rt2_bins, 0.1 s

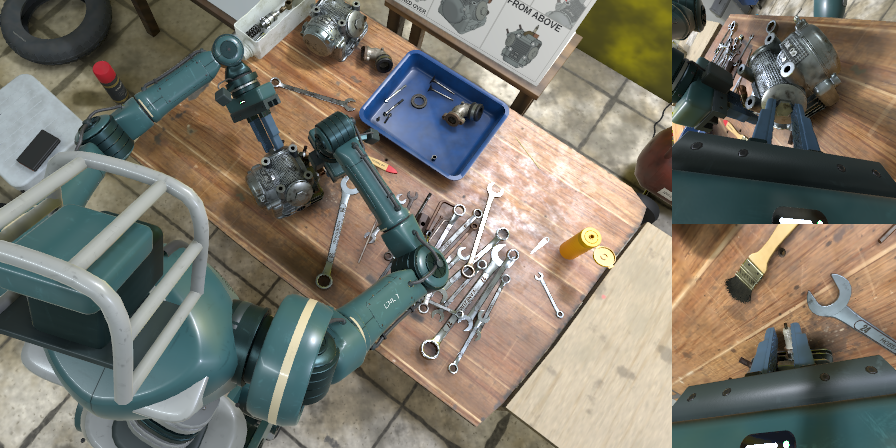R 481 -121 32, 10 10 -99, -66 -74 -14, 19. L 468 -1 88, -56 -62 -55, -13 72 -68, 22. Base. Camera 18 -276 1098, 30 8 -95, 31 -95 2

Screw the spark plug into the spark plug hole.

0 127 127 127 144 114 127 211 128 128 128 128 128 128 232 128 128 128
